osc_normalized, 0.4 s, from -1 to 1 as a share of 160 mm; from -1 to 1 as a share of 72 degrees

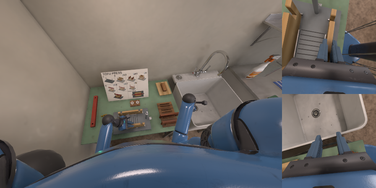R 353 -471 148, 3 -51 -86, -99 11 -10, 40. L 299 37 99, -1 -59 -80, -100 0 1, 13. Base. Camera 99 -10 870, 53 -7 -85, -14 -99 0

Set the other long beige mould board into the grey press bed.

[0.000, 0.000, 0.000, 0.000, 0.000, 0.000, 0.14, 0.006, 0.011, -0.043, -0.035, -0.002, 0.000, 0.99, 0.000, 0.000, 0.000]
